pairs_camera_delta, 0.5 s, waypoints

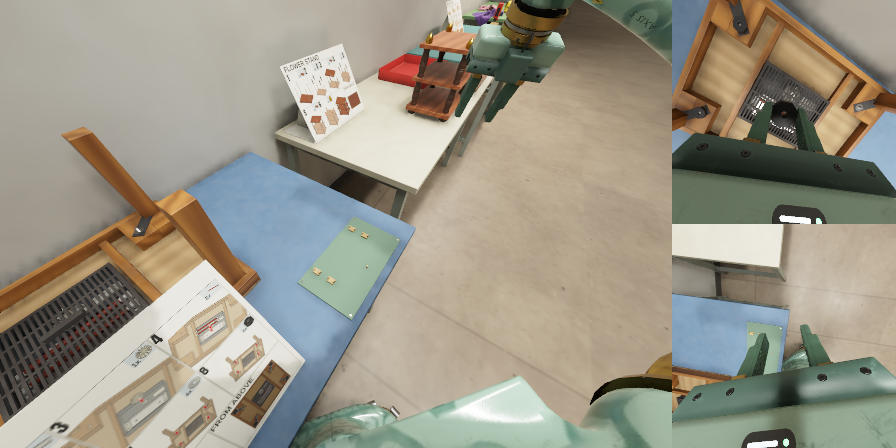R 266 -215 428, -1 47 88, 97 23 -11, 45. L -603 84 293, -25 57 78, 26 -74 62, 32. Base. Head -15 50. Camera 545, 0 -64 -77

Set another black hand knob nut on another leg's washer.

R: position x=+0 y=+0 z=+0 | L: position x=+0 y=+0 z=-1 rotation rx=+0.1 ry=+0.0 rz=+0.0 grip=-32 | base forward=+18 left=-25 turn_left=-14.5
